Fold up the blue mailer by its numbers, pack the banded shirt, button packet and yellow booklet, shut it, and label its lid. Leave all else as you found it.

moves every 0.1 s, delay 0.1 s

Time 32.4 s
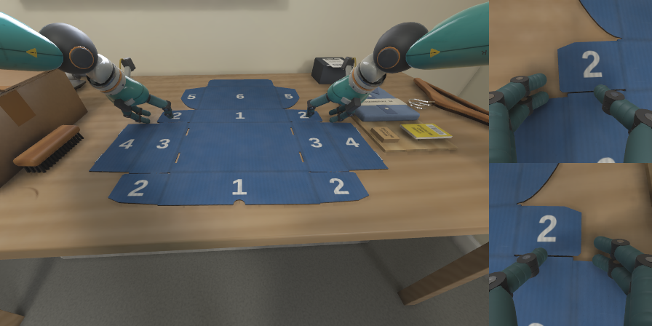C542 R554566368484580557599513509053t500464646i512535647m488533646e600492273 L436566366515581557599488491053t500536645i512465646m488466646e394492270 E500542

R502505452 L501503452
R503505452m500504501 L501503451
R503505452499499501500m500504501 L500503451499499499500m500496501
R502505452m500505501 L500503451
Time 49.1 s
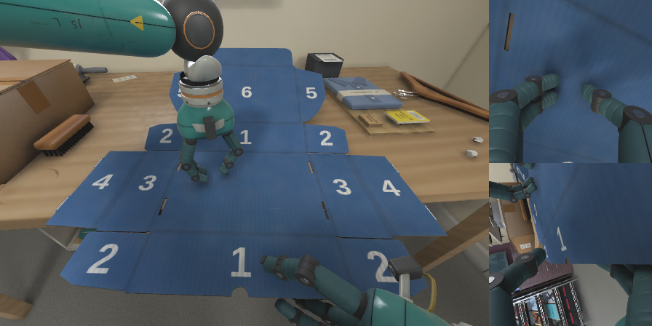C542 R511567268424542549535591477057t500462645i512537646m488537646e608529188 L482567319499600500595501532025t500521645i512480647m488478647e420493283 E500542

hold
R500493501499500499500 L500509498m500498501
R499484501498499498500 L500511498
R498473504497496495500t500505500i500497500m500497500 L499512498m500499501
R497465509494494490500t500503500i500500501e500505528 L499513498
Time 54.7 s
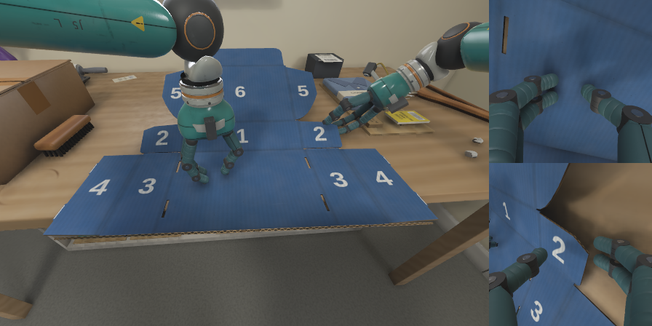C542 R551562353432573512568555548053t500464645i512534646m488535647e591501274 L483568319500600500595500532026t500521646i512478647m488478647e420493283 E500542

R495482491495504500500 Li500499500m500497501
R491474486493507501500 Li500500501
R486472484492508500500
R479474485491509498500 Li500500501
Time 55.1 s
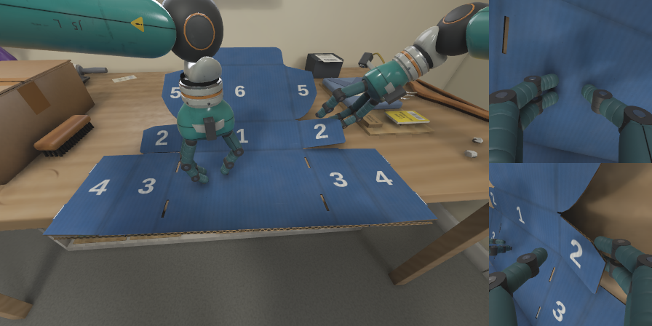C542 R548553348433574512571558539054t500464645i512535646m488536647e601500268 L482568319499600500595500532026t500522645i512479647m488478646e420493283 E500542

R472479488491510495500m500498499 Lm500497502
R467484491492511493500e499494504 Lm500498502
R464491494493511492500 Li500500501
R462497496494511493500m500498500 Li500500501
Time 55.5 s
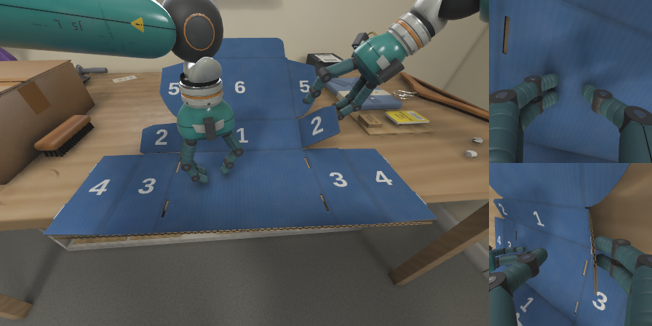C542 R536544343442580513581555520054t500464645i512535646m488536646e601497270 L482568319499600500595501532026t500522645i512479647m488479647e420493283 E500542

R463502500495510496500 Li500500501
R465507503496508499500 Li500500501
R473509505498505500500i500500501
R487506506499503500500m500501500
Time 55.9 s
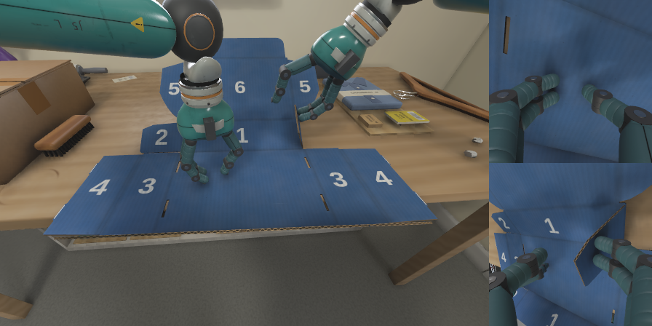C542 R520546343448584514585552505054t500464645i512536646m488534646e593497275 L482568319499600500595501532025t500522645i512479647m488479647e420493283 E500542

R516495508501497501500 Li500500501
R543486510503492502500
R556489509503492504500i500499500 Li500500501m500498502
R553499501501495505500
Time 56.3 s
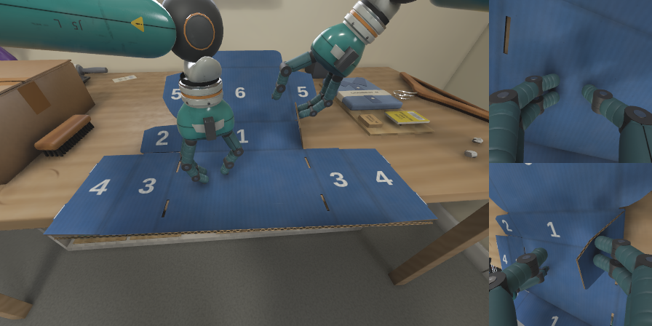C542 R530542347446583514584553512054t500464645i512536647m488535646e598494273 L482568319499600500595501532025t500522645i512479647m488479647e420493283 E500542

R544504480496504504500 Lm500498501
R535505459490513502500
R530506447487517501500
R528506445486518501500
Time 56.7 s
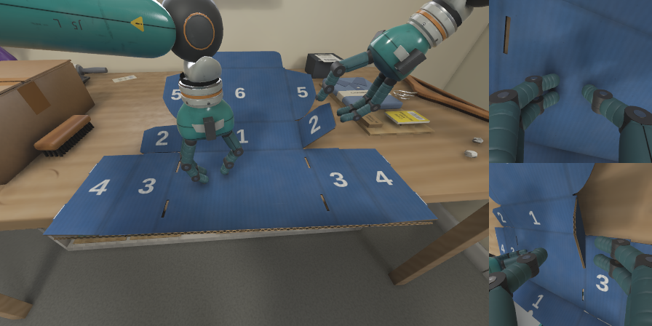C542 R548544335443581512582558498054t500464645i512535647m488535646e616495258 L482568319499600500595501532025t500522645i512480647m488479647e420493283 E500542

R525509444485517501500
R521511444485517501500
R517515444485518502500
R513517443484518503500
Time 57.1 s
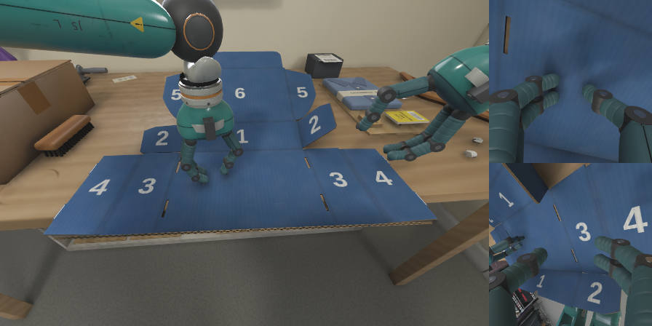C542 R559548310445583510576555465054t500464645i512535647m488535646e630490238 L482568319499600500595501532025t500522645i512480647m488479647e420493283 E500542

R510520442484518503500e518490458
R507521445485518503500
R505517458488514503500
R503511472492509502500
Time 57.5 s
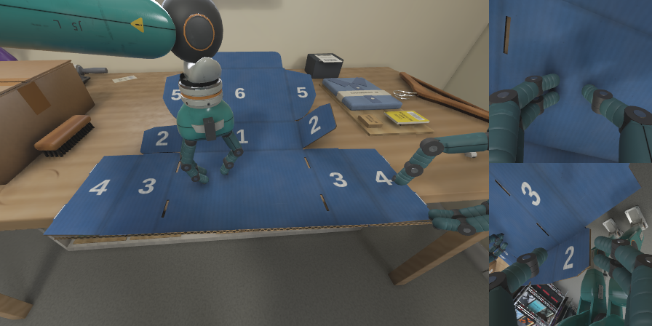C542 R562556285443582507560546434054t500464645i512535647m488535646e637486222 L482568319499600500595501532025t500522645i512480647m488479647e420493283 E500542

R501506486495504501500 Lm500498501
hold
hold
hold
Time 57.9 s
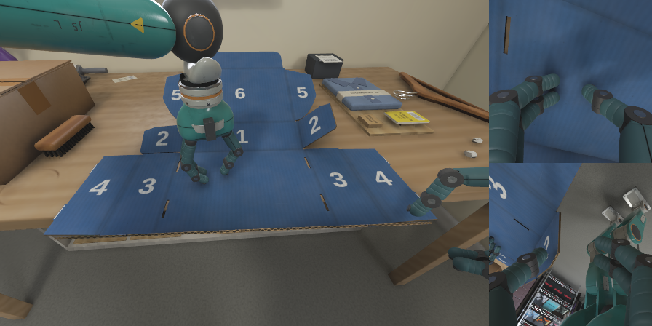C542 R563558280442582505555543429054t500464645i512535647m488535646e637485220 L482568319499600500595501532025t500522645i512480647m488480647e420493282 E500542

hold
hold
R501500502
hold
hold
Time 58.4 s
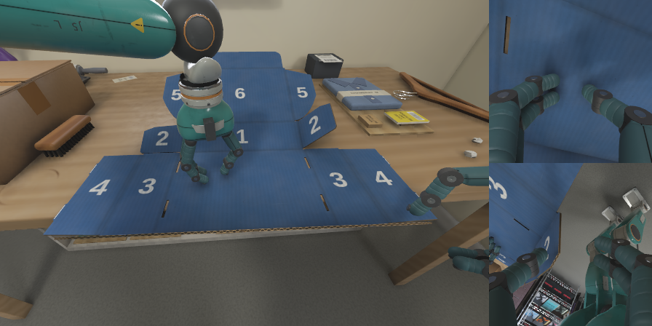C542 R563558280442582505555543429054t500464645i512535647m488535646e637485220 L482568319499600500595501532025t500522645i512480647m488480647e420493282 E500542

hold
R493501502
R485501505
R476500507
R472500509 Li500501500m500499501
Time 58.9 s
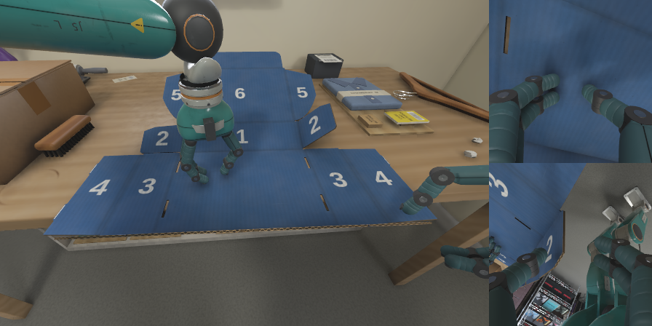C542 R559558281442582505555543429054t500464645i512535647m488535646e635488223 L482568319499600500595501532025t500522645i512480647m488480647e420493283 E500542

R481496514501499500500
R492491518503497500500
R491483525510486499500 Lm500499501
R483478529517475498500 Lt500497499i500503499m500503499
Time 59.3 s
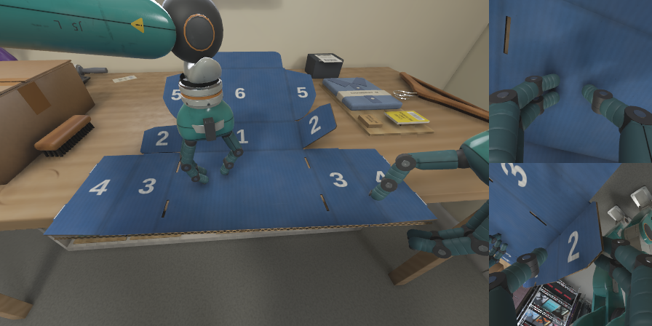C542 R551555287442582505559546433054t500464645i512535647m488535646e632492231 L482568319499600500595501532025t500522645i512480646m488480646e420493282 E500542

R473478527520471498500 Lt500494499i500505499m500505499
R465482520521470498500i500498499 Lt500492497i500507498m500507498
R459487509521470499500 Lt500492497i500507498m500508498
R457492499521470499500 Lt500495499i500505499m500506499
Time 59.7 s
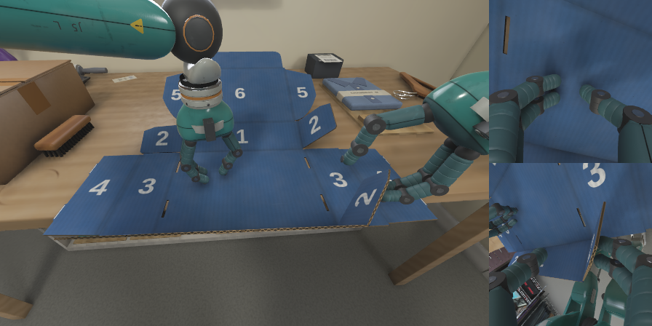C542 R539546297443582505580557481055t500464645i512537647m488535646e625496244 L482568318499600500595501532016t500516643i512484645m488483645e420493282 E500542

R458499489520469500500 Lt500507503i500495502m500496502
R462504482518470501500 Li500493503m500494503
R472506480514476502500m500498500 Lt500509503i500492503m500493503
R486505485508486502500 Lt500508503i500493503m500493503
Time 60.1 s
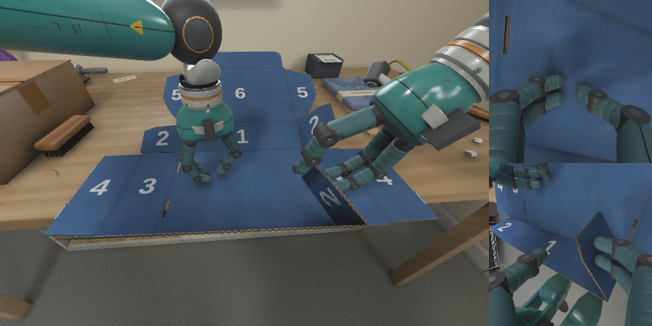C542 R521546292441580502576555533055t500464645i512535646m488537646e618501250 L482568319500600500595500532017t500517644i512483645m488483645e420493282 E500542

R513497503494508500500m500497500 Lt500507502i500493503
R538487519481530499500 Lt500507502i500493503m500493503
R554488515476538499500 Li500493503
R560495502477535500500t500499500i500501500m500501500 Lt500505502i500493503
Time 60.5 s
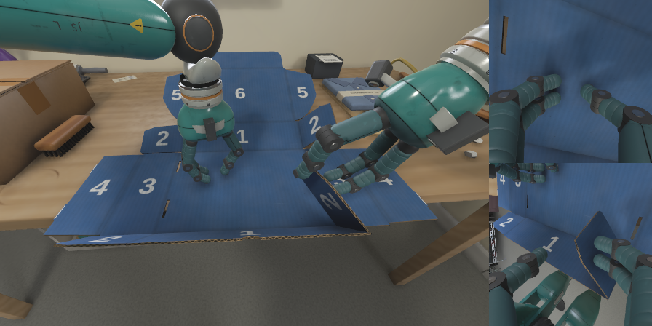C542 R530543294441581504581558509053t500464645i512535646m488535646e625495244 L483568319500600500595499532023t500522645i512481646m488481646e420493282 E500542

R561505499484522499500 Li500493503m500493503
R560514502492508498500 Li500492503
R559519505497499498500t500499500 Lt500503501
R558522507499495497500 Li500492502
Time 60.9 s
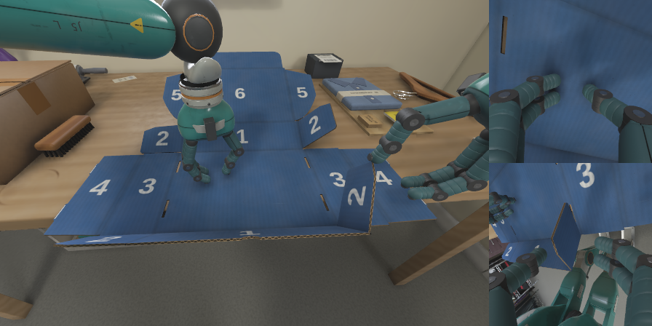C542 R557546294444583503580555476055t500463645i512535646m488535646e633487232 L483568319501600501595499532025t500523646i512481647m488481647e420493282 E500542

R549528507500494497500 Lt500502501m500493502
R539535506500495498500
R526545503 Lt500501500i500492502
R511548502500499499500 Li500492502m500493502
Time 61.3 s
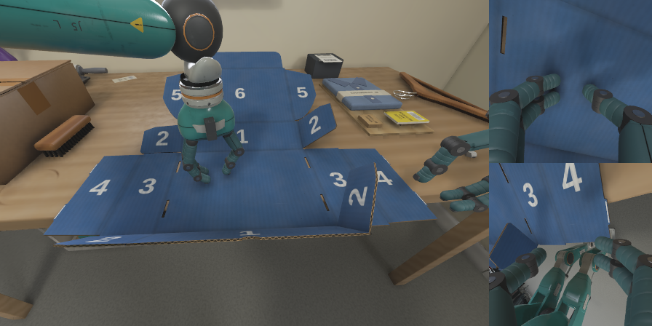C542 R577560297446584498583553482055t500463645i512536646m488536646e632492230 L483568319501600501595499532025t500523646i512480647m488480647e420493282 E500542

R488532500
R471510500t500503500i500498500m500498500 Li500491502m500492502
R477495499501500498500t500505500i500496500m500496500 Lt500501500
R491486499501499498500t500502500i500498500m500498500
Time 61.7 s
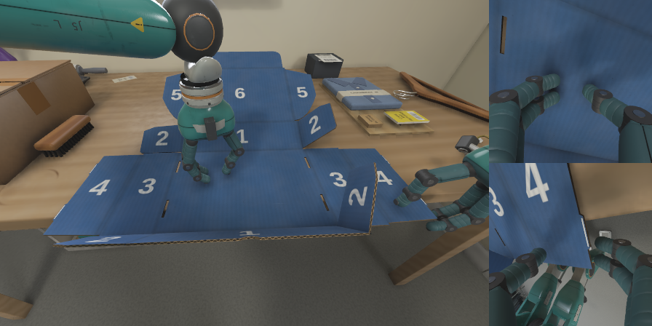C542 R571570296447585498583552482053t500464645i512535646m488535646e630497232 L483568319500600500595499532025t500523646i512480646m488480646e420493282 E500542

R494469499502497496500t500506499i500495500m500495500 Lt500500501
R488454499503494495500t500499500i500500501m500499500
R480448499504493494500t500499500
R473451499504493493500i500501500m500501500
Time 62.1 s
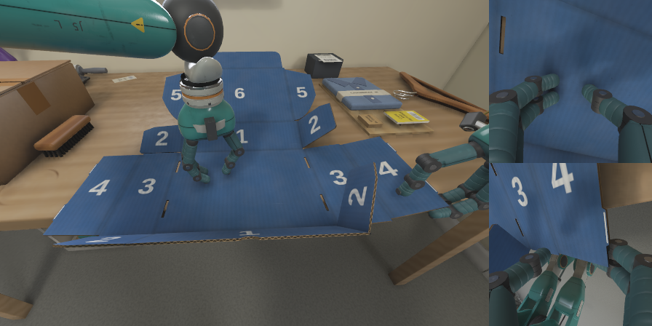C542 R567555296452588499588547489048t500467645i512532647m488533647e632488235 L483568319501600501595499532026t500522646i512479647m488479647e420493282 E500542

R466456499503493491500m500499500 Lt500501500
R460461499503493490500 Lt500500499
R453468500502494490500 Lm500494502
R449476501501496490500m500498500
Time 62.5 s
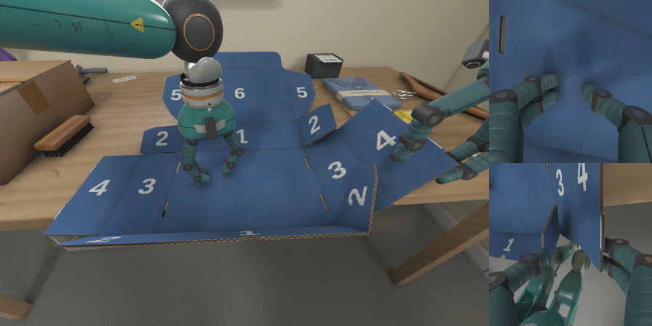C542 R552537295465594499594535501051t500466645i512534647m488535647e626484249 L483568319501600501595499532026t500522646i512479646m488479646e420493282 E500542

R446485501500498490500m500497499 Li500493502
R447493500500500490500 Lm500494503
R457498500500500492500 Li500493503
R471501500500500495500
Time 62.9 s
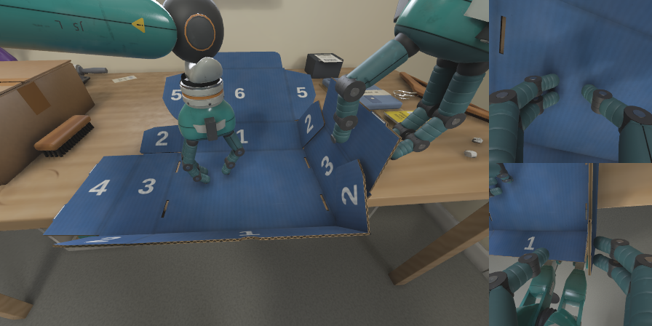C542 R530532295480598499598520503050t500466645i512534647m488534646e608487269 L483568319500600500595500532025t500522645i512479646m488480646e420493282 E500542

R486502500i500498500 Li500493503
hold
Rm500498500
R499500501500500500500m500498500
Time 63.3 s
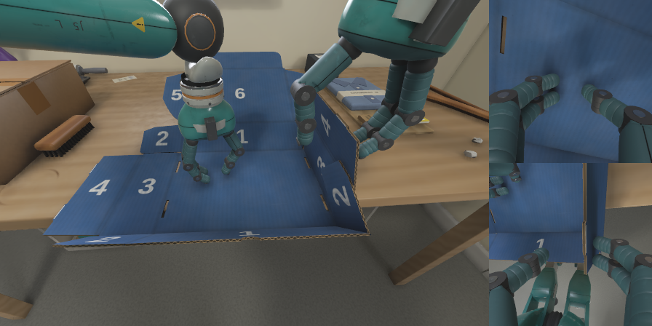C542 R525532295483598499598517503050t500466645i512533647m488533646e604488272 L483568319500600500595500532025t500522645i512479647m488480647e420493282 E500542

hold
R501500501 Li500494502
R511495501500500502500
R521486501500500504500 Lm500493502
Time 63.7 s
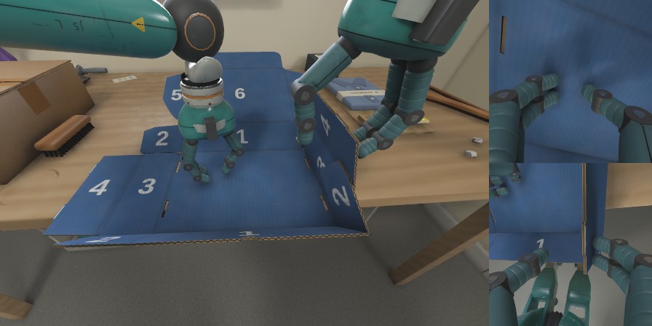C542 R526532295482598499598518503050t500466645i512533647m488533646e606487271 L483568319500600500595500532025t500522645i512479647m488480647e420493282 E500542

R530472501500500506500
R529466503t500504500i500495499m500499500
R503490514500500497500i500497500m500497500
R472520526500500489500t500506499i500495499m500495499
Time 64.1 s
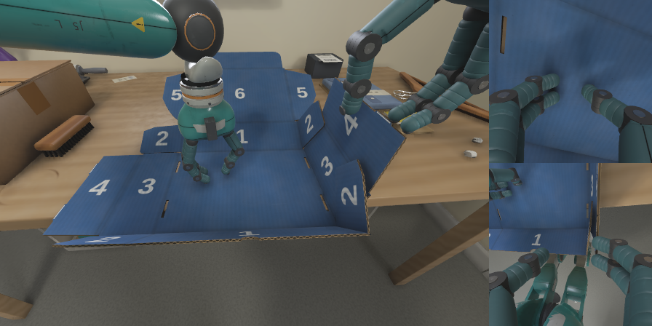C542 R536521297477597500597523503046t500468645i512530646m488532646e613481267 L483568319500600501595500532025t500522645i512479647m488480647e420493283 E500542

R458537531500500486500t500507498i500495499m500494499
R459540529500500486500t500502500i500498500m500499500
R467546521501500489500t500509498i500493499m500494499 Li500494502m500493502
R474551514501500493500t500497501i500502501m500501501
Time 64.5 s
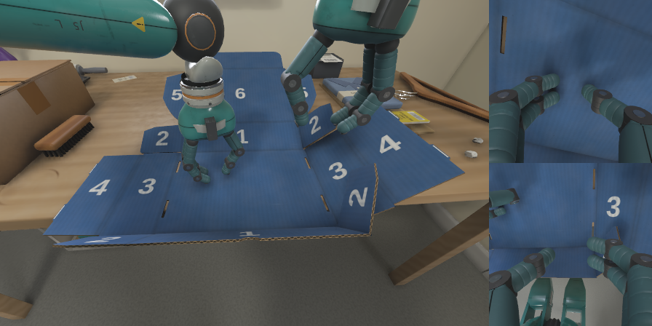C542 R521536308496600499600504503036t500474644i512526646m488527646e589487280 L483568319500600500595500532025t500522645i512480647m488480647e420493282 E500542

R481557507501500497500
R487558503
R493549500
R496537500 L497506497t500504500i500489501m500488501
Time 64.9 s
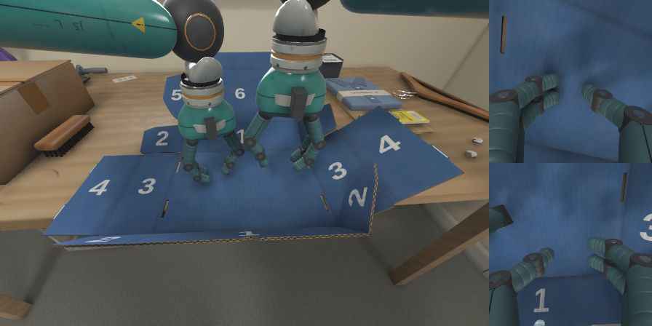C542 R513560311500600499600500503039t500471645i512528647m488528646e580497280 L483568319500600500595500532025t500522645i512480647m488480647e420493282 E500542

R498524500 L497496497t500513500i500479500m500478500
R499515500 L495484498500499499500t500514500i500475499m500474499
R500507500 L485468503501498494500i500486499m500487499
Rt500499501 L469463507501497488500i500500499m500501499
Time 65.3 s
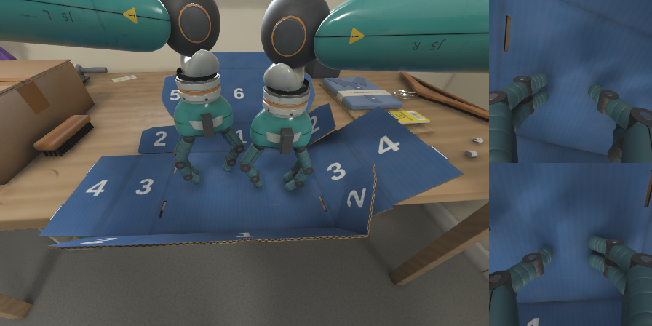C542 R513568311500600500600500503040t500472645i512529646m488528646e579500279 L481563318502600501594498533057t500534645i512459647m488459647e414490282 E500542

L451469512501496482500i500506500m500507500
L442478515503496478500i500506500
L441488520506502478500
Rt500498501i500499501 L446497525510509480500i500502500m500502500
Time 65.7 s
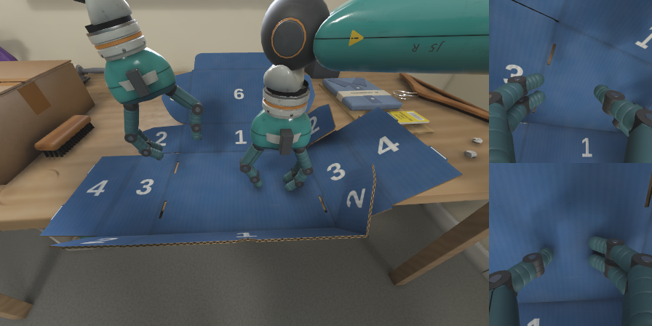C542 R513568311500600500600500503040t500472645i512529646m488529646e579500279 L460550324529596506589471536056t500536645i512463646m488463646e388486268 E500542

Rm500499501 L457507530514516484500
L465515532517521488500
L472518532519523490500
Rt500497501 L478519530519522492500
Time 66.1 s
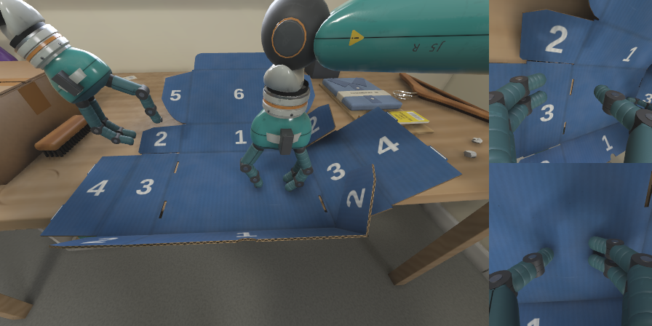C542 R513568311500600500600500503040t500471645i512528647m488528646e579500279 L442553337552584514585447505055t500536645i512464646m488465646e384493261 E500542

L483519528518521494500
L485519527517521496500
L502515521514517497500
L523510513509511498500
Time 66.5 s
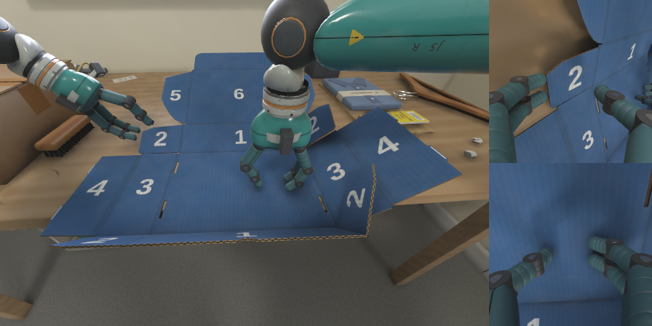C542 R513568311500600500600500503040t500471645i512528647m488528647e579500279 L436560348564575516575443466055t500536645i512464646m488465646e395499267 E500542

L523503506505505499500
Ri500499500 L511497499501501500500
Rt500497501 L506484492496496500500
L510471487492492499500
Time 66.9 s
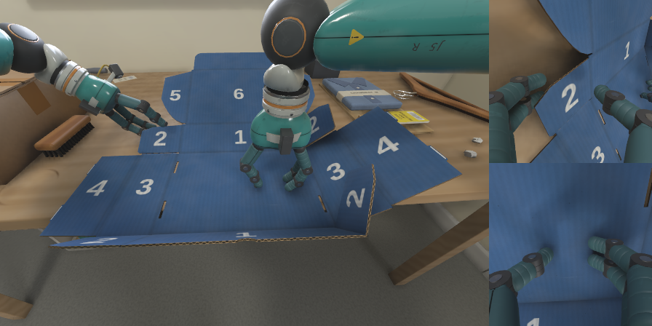C542 R513568311500600500600500503040t500471645i512528647m488528647e579500279 L444560349567573516572444458055t500536645i512464646m488465646e395500268 E500542

L519467485490490501500
Rt500496501 L528470486490489504500
L537478490490488507500
L541486493490487509500t500498500i500502500m500501500
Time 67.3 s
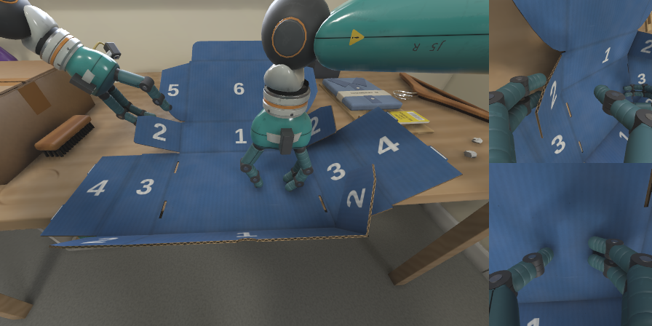C542 R513568311500600500600500503040t500471645i512528647m488528647e579500279 L453547343561578516579443478055t500536645i512464646m488463646e390492267 E500542

L536495497490489511500t500490500i500500501m500500501
L524502500490492513500t500488500i500500501m500499500
Rt500496501 L509507501489496517500t500489500i500501500
L498509501487499522500t500499499i500505499m500505499
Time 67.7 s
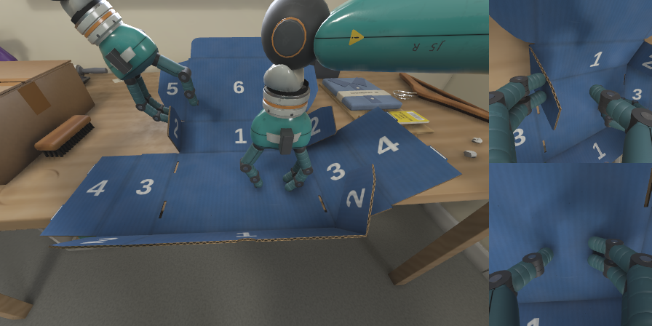C542 R513568311500600500600500503040t500471645i512528647m488528647e579500279 L466545342544589512590456498046t500527645i512463647m488463647e399486276 E500542

L492510502486500525500i500506499
L491510502486500525500t500499499i500509499m500509499
L493508501489500520500t500496499m500507499
Rt500495501 L495505500493501514500t500495499i500506499m500506499
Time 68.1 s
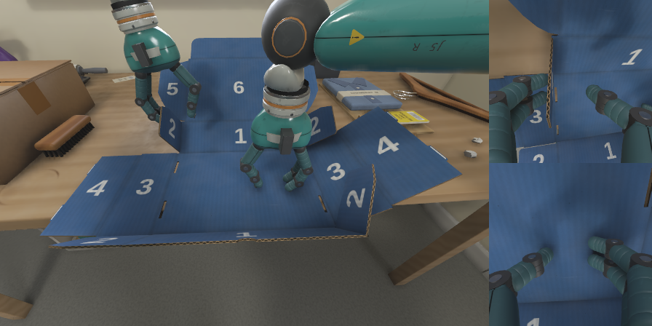C542 R513568311500600500600500503040t500471645i512528647m488528647e579500279 L462549342510599493599490504038t500526644i512470646m488469646e417480286 E500542

L496503500496501508500t500494499i500506499m500506499
Rm500501500 Lt500494499i500506499m500506499
Lt500494499i500506500m500507500
Ri500500501 Lt500494499i500506500m500507500
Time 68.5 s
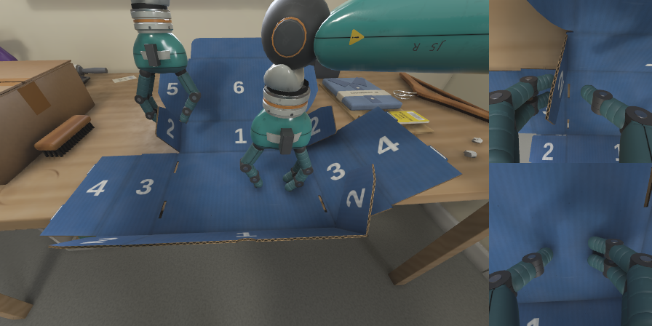C542 R513568311500600500600500503040t500471645i512528646m488528646e579500279 L460550341500599488600500503025t500519643i512477645m488476645e421480287 E500542

Rm500501501 Lt500494499i500506499m500507499
Lt500493499i500507499m500507499
Lt500493498i500507498m500507498
Lt500493498i500507498m500507498
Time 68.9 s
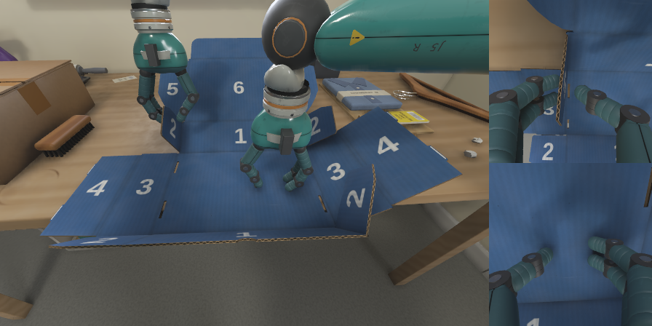C542 R513568311500600500600500503040t500471645i512528647m488528646e579500279 L461550341500599488600500503011t500511642i512483645m488483645e421480287 E500542

Lt500493498i500508498m500507498
Lt500494499i500507499m500506499
Rt500495502i500501500 Lt500495498i500507498m500506499
Lt500493498i500508498m500507499
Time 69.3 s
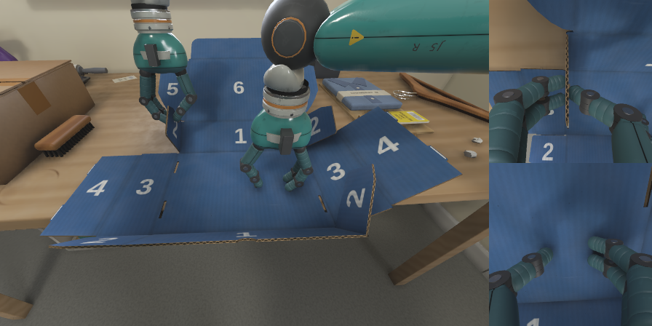C542 R513568311500600500600500503040t500471645i512528647m488528647e579500279 L461550341500599488600500503000t500505641i512488644m488489644e421480287 E500542

Lt500492497i500509497m500508498
Rm500501501 Lt500491496i500510497m500509498
Lt500489495i500512496m500510497
Rt500494501 Lt500488494m500511496
Lt500487493i500513495m500511495
L500502496502500500500t500486492i500514494m500512494
